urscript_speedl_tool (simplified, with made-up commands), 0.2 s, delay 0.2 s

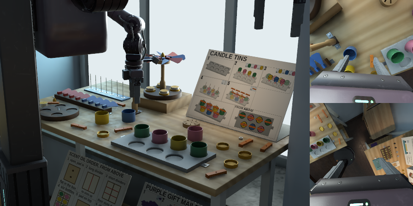R 279 170 1083, 0 100 0, 48 0 -88, 110. L -79 552 1771, 0 100 0, 26 0 -96, 74. Base. Camera 665, 0 31 95, 100 0 0

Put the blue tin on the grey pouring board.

right: speedl(in_tool([0.000, -0.002, -0.001, 0.00, 0.00, 0.00]), a=5)
right: rq_move(0)
left: speedl(in_tool([-0.015, -0.057, 0.067, 0.03, 0.00, -0.06]), a=5)
left: rq_move(83)
set_base([0.000, 0.000, 0.00])
